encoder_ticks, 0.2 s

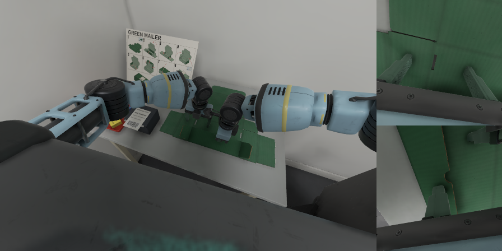R joints 111 12 -117 89 91 -62 -10, 473 -34 37, 1 1 -100, 100 -7 1, 0. L joints 92 15 -91 68 76 -78 50, 556 87 15, 0 0 -100, -7 -100 0, 98. Torso joints 456. Base. Head 16 55. Camera 149 21 562, 55 16 -82, 28 -96 0
3308,2187,716,3056,3081,1341,1938,0,3096,2223,1015,2821,2908,1155,2617,98,456,0,0,2048,2231,2673

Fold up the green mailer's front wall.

3348,2237,710,3179,3060,1335,2004,0,3087,2207,999,2795,2897,1156,2612,100,455,0,0,2048,2230,2673
